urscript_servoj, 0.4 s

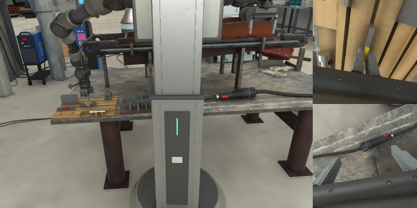R joints 141 72 -136 130 -84 13 143, 355 -462 463, 0 0 -100, 0 100 0, 110. L joints 50 64 -115 77 -27 -5 22, 310 566 44, 0 0 -100, 99 13 0, 6. Torso joints 788. Base. Camera -1046 3 678, 90 8 -42, 8 -100 -4
servoj([2.4534, 1.2584, -2.3663, 2.2715, -1.4612, 0.2231, 2.4939]) # right
rq_move(0) # right
servoj([0.8709, 1.1101, -2.0139, 1.3417, -0.4626, -0.0850, 0.3876]) # left
rq_move(242) # left
set_torso([0.788])
set_base([0.000, 0.000, 0.0000])

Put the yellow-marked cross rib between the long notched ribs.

servoj([2.4553, 1.2620, -2.3668, 2.2711, -1.4634, 0.2226, 2.4907]) # right
servoj([0.9840, 1.2348, -1.9849, 1.5442, -0.5950, -0.1632, 0.3813]) # left
rq_move(255) # left
set_base([0.000, 0.000, 0.0003])
